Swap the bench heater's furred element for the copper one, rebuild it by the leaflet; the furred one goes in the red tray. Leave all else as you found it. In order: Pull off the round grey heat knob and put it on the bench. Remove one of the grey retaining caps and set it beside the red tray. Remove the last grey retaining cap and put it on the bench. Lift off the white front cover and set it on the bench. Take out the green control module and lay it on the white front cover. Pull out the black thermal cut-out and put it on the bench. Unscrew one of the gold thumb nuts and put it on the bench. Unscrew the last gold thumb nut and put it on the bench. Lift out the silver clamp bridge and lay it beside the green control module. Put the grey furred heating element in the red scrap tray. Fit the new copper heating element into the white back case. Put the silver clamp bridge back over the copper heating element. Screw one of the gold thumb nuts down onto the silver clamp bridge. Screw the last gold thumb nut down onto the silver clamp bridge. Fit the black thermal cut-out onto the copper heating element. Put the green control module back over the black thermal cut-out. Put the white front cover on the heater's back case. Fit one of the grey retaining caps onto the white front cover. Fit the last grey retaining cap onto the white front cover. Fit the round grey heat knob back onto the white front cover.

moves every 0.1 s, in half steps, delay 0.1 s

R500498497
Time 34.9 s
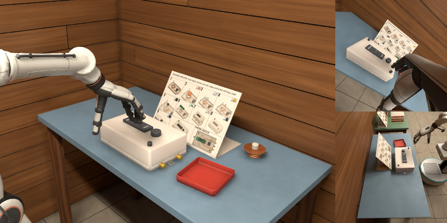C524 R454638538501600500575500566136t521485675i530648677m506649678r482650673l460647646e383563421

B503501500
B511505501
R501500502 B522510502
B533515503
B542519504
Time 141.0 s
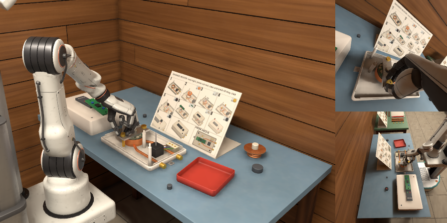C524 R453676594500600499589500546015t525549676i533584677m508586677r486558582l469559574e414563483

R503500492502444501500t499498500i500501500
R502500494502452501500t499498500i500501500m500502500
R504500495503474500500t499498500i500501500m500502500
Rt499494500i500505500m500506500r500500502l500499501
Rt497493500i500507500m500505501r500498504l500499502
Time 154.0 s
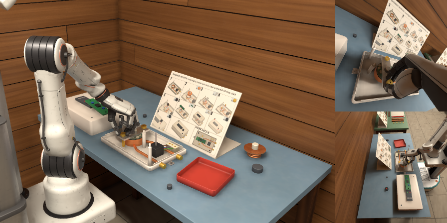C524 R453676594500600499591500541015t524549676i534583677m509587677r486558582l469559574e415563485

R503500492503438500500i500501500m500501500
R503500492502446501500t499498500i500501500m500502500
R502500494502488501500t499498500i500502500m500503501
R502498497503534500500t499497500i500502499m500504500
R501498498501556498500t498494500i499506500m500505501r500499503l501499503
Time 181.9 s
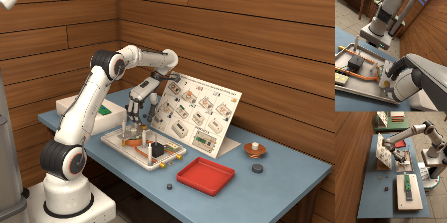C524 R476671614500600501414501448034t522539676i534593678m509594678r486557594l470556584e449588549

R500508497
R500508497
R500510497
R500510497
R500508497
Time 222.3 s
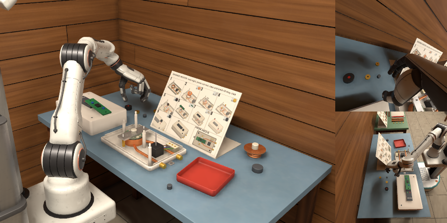C524 R460661658501600502600499506063t521525676i534608678m509609678r486557594l470555585e419578546

R489478379496540502500
R489488376494548501500
R489494379494550501500
R489498379494548501500
R488500373494550501500
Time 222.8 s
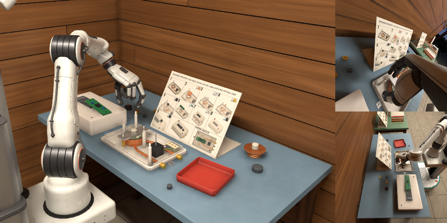C524 R457657626500600503593501464063t521525676i534608678m509609678r486557594l470555585e418569529

R487500378494550501500
R490510387494546501500
R492534404494538501500
R495554431494526501500
R497564460
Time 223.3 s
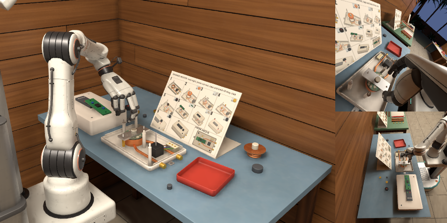C524 R454661597501600502572501430063t521525676i534608678m509609678r486557594l470555585e418565517

R497562480496504502500
R499548492
R501534496
hold
hold
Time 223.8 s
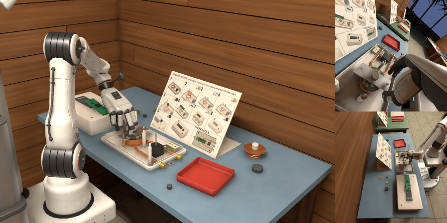C524 R454675593500600500569500428063t521525676i534608678m509609678r486557594l470555585e418566521

R500498497
hold
hold
R500512500
R502522501
R500524500
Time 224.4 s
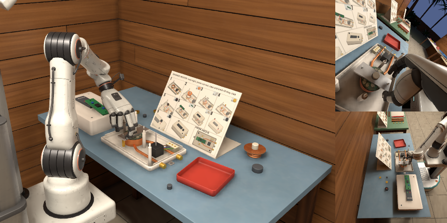C524 R454677594500600500569500428063t521525676i534608678m509609678r486557594l470555585e418567523

R501518498
R502510497
hold
R500498497
Rt500504500i500498500m500497500
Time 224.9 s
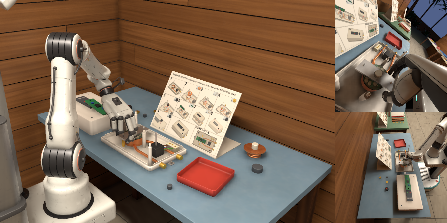C524 R454680594500600500569500428063t521525676i534608678m509609678r486557594l470555585e419567524

Rt500506500i500495500m500495500
R501500498m500495500
Rt500504500i500495500m500495500
Rt500503500i500496500m500495500
Rt500503500i500496500m500495500
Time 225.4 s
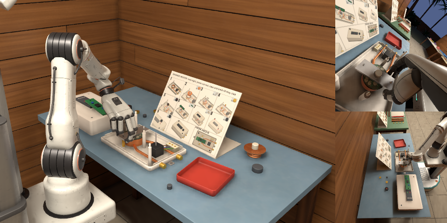C524 R454680594500600500569500428050t521531676i534603678m509602678r486557594l470555585e419567524

Rt500503500i500496500m500499500
Rt500501500i499500500m500499499
Rt501516497i499493499m500492497r500501498l500501498
Rt502532491i498485496m500484494r500500496l501500496
Rt504543485i498479494m499478492r500500496l501501496
Rr500500496l501501496
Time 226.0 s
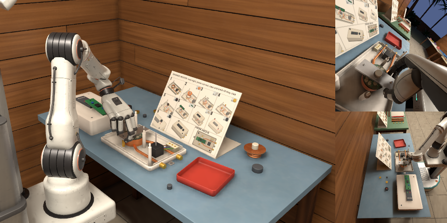C524 R454680594500600500569500428044t521534676i533599678m509599677r486557590l470556581e419567524

Rt504542485i498478494m499477492r500500496l501501496
Rt504542486r500500496
Rr500501496l500501497
Rm499478492r500501496l500501497
hold
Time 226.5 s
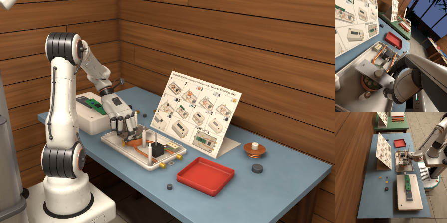C524 R454680594500600500569500428043t522534676i534599678m509599678r486558584l470558576e419567524

Rr499501496l500501497
hold
hold
R500494497505498496500r500502499l500501499
R498490496509498492500
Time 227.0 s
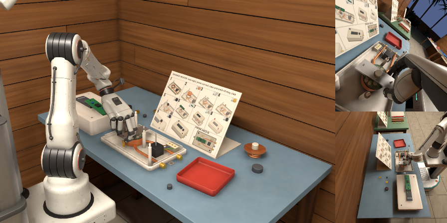C524 R454680594501600501570500428043t522534676i534599678m509599678r486559580l469559573e418567523

R498486496506500492500
R500482497r499502499
R501482498
R500482497
R500482497
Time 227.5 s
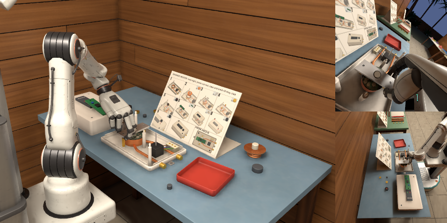C524 R454676594505600504570500428043t522534676i534599678m509599677r485561580l469560572e418566520

R501480498
R502472497
R501462498
R500446500
R496436502
